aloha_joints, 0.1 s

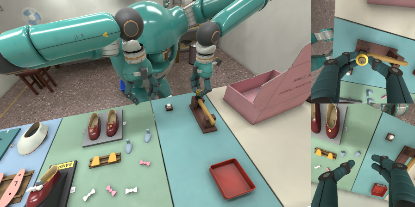R joints 125 91 -71 136 112 -91 -16, 370 -223 185, -1 -1 -100, 0 100 -1, 39, tips 0 -29 146, 12 28 147, -12 28 147. L joints 138 50 -95 118 -76 73 82, 409 23 108, 0 0 -100, 98 -20 0, 19, tips 0 18 145, 12 -19 146, -12 -18 146. Torso joints 309. Base. Camera 727 -362 507, -65 33 -69, 54 84 -10
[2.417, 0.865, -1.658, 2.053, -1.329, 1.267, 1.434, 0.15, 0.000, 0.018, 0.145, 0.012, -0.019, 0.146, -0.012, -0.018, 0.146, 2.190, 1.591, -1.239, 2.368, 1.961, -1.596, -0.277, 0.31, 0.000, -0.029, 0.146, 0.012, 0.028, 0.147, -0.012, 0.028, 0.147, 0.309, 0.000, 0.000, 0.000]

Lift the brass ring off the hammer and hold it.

[2.460, 0.862, -1.705, 2.054, -1.304, 1.231, 1.921, 0.03, 0.000, -0.004, 0.135, 0.012, 0.001, 0.139, -0.012, 0.000, 0.139, 2.190, 1.591, -1.239, 2.369, 1.961, -1.596, -0.277, 0.31, 0.000, -0.029, 0.146, 0.012, 0.029, 0.147, -0.012, 0.029, 0.147, 0.309, 0.000, 0.000, 0.000]
